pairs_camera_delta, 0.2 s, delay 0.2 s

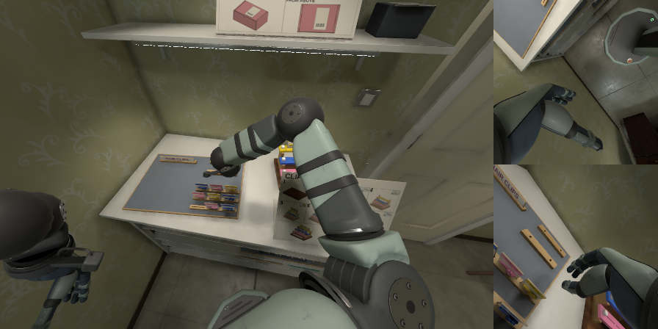R -63 33 722, 1 60 80, 4 -80 59, 14, tips 13 26 105, 20 52 105, 5 53 105, -8 34 55. L -316 257 281, -9 98 -16, 27 -13 -95, 81, tips 13 10 103, 18 -89 104, 3 -90 105, -11 -90 102. Base. Head -26 47. Camera 718, 0 -68 -73

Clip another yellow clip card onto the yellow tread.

R: position x=-73 y=+59 z=-1 rotation rx=+0.6 ry=+1.5 rz=+1.4 grip=+1 thumb thumb_x=+0 thumb_y=+0 thumb_z=+0 index index_x=+0 index_y=+0 index_z=+0 middle middle_x=+0 middle_y=+0 middle_z=+0 ring ring_x=+0 ring_y=+0 ring_z=+0 | L: position x=+0 y=+0 z=+0 | base forward=+0 left=+0 turn_left=+0.0
